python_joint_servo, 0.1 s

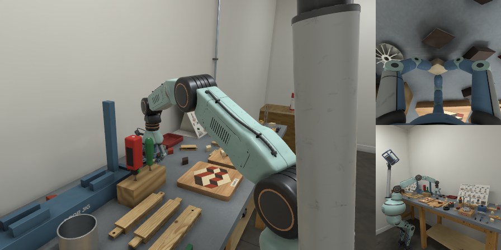R joints 30 50 55 5 67 92, 551 -327 23, -1 0 -100, -56 -83 0, 28, tips 0 -24 132, 19 10 133, -19 11 133. Torso joints 233. Base. Camera -36 468 487, 44 -85 -29, -88 -47 2
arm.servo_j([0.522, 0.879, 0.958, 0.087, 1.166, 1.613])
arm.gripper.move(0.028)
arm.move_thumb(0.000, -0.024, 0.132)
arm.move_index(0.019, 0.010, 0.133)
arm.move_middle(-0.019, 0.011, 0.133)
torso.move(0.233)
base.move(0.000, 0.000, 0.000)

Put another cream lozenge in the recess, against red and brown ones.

arm.servo_j([0.531, 0.854, 0.951, 0.088, 1.198, 1.606])
arm.gripper.move(0.013)
arm.move_thumb(0.000, -0.023, 0.131)
arm.move_index(0.015, 0.009, 0.131)
arm.move_middle(-0.015, 0.009, 0.130)
